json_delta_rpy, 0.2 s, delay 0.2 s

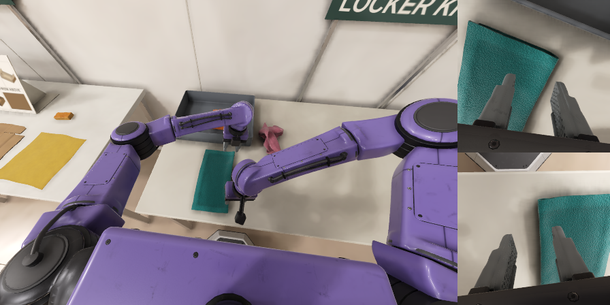R 282 8 911, -2 17 -99, -17 97 17, 44. L 513 46 908, -2 16 -99, 17 -97 -16, 44. Base. Head 7 57. Camera 119 9 1484, 54 6 -84, 12 -99 0

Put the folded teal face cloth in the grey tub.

{"right": {"position": {"x": 5.8, "y": -0.5, "z": 2.0}, "rotation": {"roll": -0.3, "pitch": -0.5, "yaw": 5.2}, "grip": 0.54}, "left": {"position": {"x": -5.9, "y": 18.1, "z": 3.0}, "rotation": {"roll": -1.0, "pitch": -0.5, "yaw": 4.6}, "grip": 0.54}}
